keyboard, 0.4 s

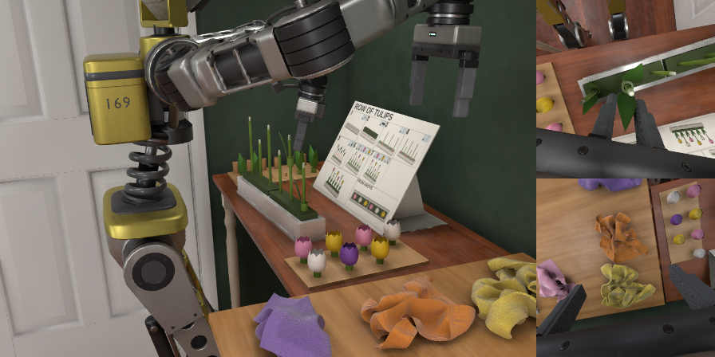R 265 153 837, -8 100 -3, -29 0 96, 110. L 63 323 1276, -24 97 3, 12 0 99, 23. Base. Camera 546, -1 31 95, 100 4 0

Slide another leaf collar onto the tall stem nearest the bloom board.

L> d1 f63 s1 x23
